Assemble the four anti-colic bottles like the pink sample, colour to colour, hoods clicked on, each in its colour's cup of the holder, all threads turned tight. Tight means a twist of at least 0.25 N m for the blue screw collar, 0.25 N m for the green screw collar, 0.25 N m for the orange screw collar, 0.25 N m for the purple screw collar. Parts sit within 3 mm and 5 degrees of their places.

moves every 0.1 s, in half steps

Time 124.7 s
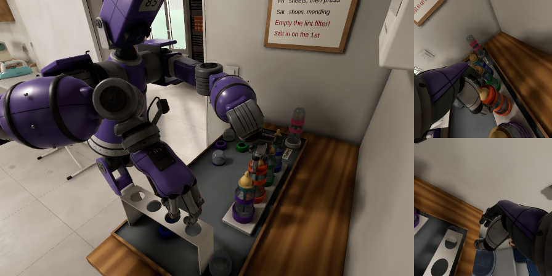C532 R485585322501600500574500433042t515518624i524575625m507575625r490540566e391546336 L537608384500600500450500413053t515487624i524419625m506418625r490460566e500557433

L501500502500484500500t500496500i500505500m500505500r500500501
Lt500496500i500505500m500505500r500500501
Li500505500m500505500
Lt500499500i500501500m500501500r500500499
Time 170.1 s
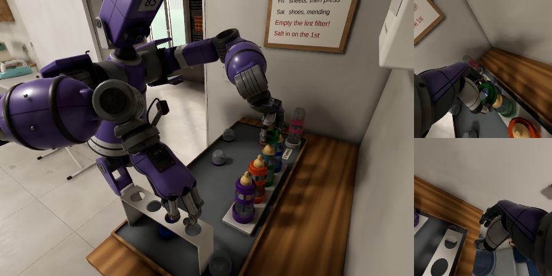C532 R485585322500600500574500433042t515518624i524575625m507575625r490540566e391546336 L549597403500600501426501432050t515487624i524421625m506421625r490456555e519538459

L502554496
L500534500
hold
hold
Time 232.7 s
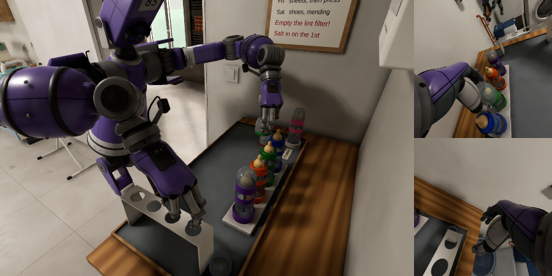C532 R485584322500600500574500433064t515507624i524586625m506586626r490540566e391536338 L547589411499600501504499600049t515484624i524420625m506420625r490457556e528545505

L522544438e506516439
L513562473
L505550492
L501532502
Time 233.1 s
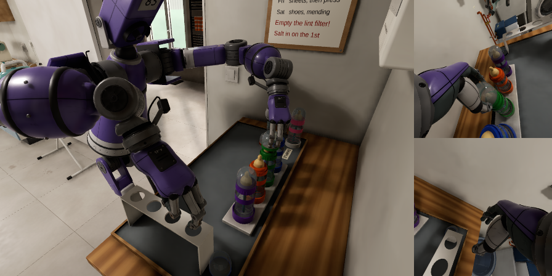C532 R485584322500600501574500433064t515507624i524586625m506586626r490540566e391536338 L550598402499600501504499600049t515484624i524420625m506420625r490457556e529549496

hold
hold
hold
L499504503
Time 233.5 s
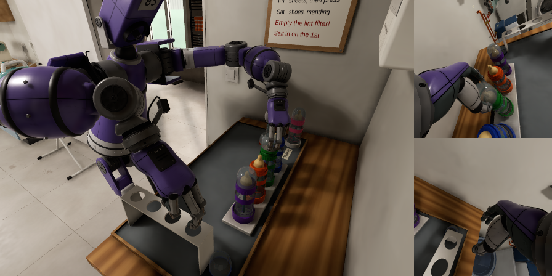C532 R485584322500600501574500433064t515507624i524586625m506586626r490540566e391536338 L550600403500600500504500600049t515484624i524420625m506420625r490457556e529550496

L499506503
L499510503
L500512500
L500514500
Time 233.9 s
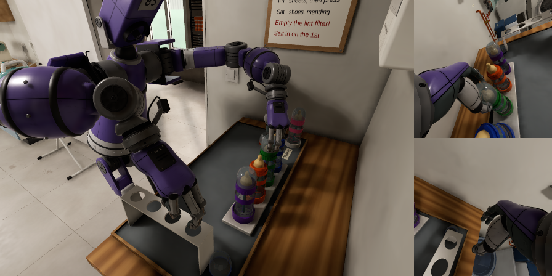C532 R485584322500600501574500433064t515507624i524586625m506586626r490540566e391536338 L550602403500600500504500600049t515484624i524420625m506420625r490457556e529551497

L500514500
L500518500
L500520500
L500524500501500502500
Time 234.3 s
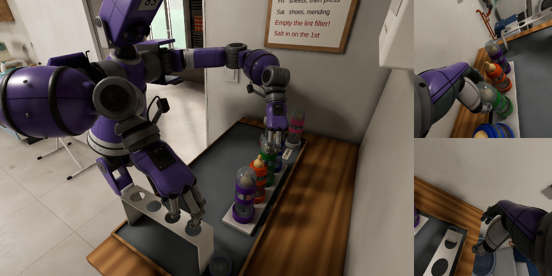C532 R485584322500600501574500433064t515507624i524586625m506586626r490540566e391536338 L550604403500600500504500600049t515484624i524420625m506420625r490457556e529552497

L500528500
L501530502
L501530502
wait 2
L499530503t503464490i498517497m500517496
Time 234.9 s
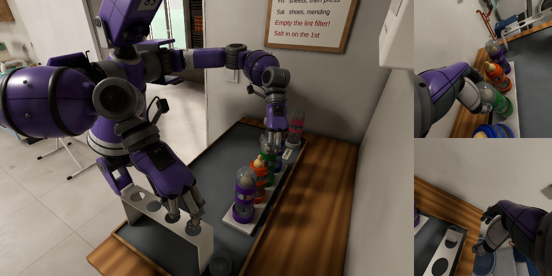C532 R485584322500600501574500433064t515507624i524586625m506586626r490540566e391536338 L550605402500600499504501600048t515485624i524421625m506421624r490457556e529553496

L499532503t503463489m500518496
L500534504t503462489i498518497
L502536503
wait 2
L500534504
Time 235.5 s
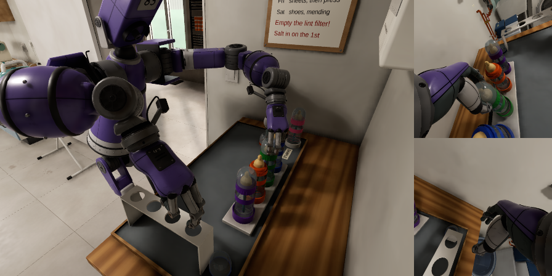C532 R485584322500600501574500433064t515507624i524586625m506586626r490540566e391536338 L550605402500600499504501600048t515485624i525421625m506421624r490457556e529553496

hold
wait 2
L502524503t501480497i499509499m500509499
L502514503t500499500i500501500m500501500
L501508502t500501500i500499500m500499500
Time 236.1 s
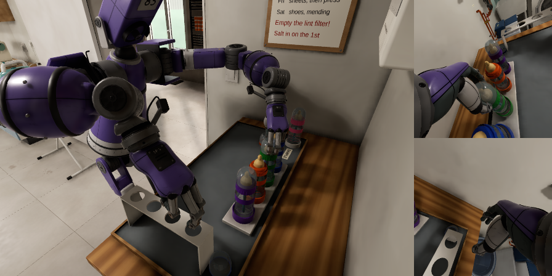C532 R485584322500600501574500433064t515507624i524586625m506586626r490540566e391536338 L550605403500600499504501600050t515486624i525421625m506421624r490457556e530553496

L499502503t500501500i500498500m500499500
L499498503t500501500i500498500m500498500
Lt500502500i500498500m500498500
Lt500508500i499493500m500491500r500501504
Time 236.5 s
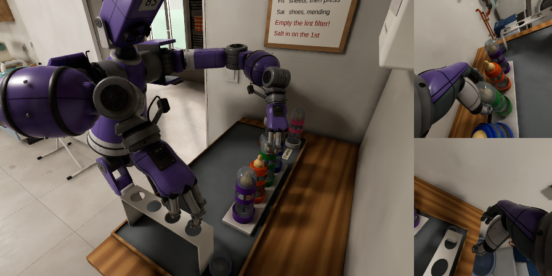C532 R485584322500600501574500433064t515507624i524586625m506586626r490540566e391536338 L550605403499600500504500600054t515488624i525418625m506419624r490457556e530553496

L502496499t500507500r500502506
L500480500t500504500m500495501r500502507e500484500
L499458503t500501500r500501505e498472504
L502434515t500502500i499498500m500499500r500500504
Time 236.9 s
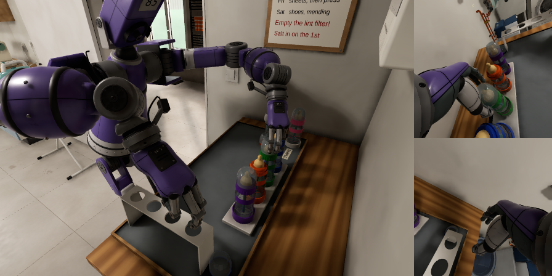C532 R485584322500600501574500433064t515507624i524586625m506586626r490540566e391536338 L550601403499600501504499600067t515494624i524412625m506411625r490460563e529550497

L508420535500502500500m500499500
L517446575500504500500
L528476610500504500500
L530506628500506500500e483512599
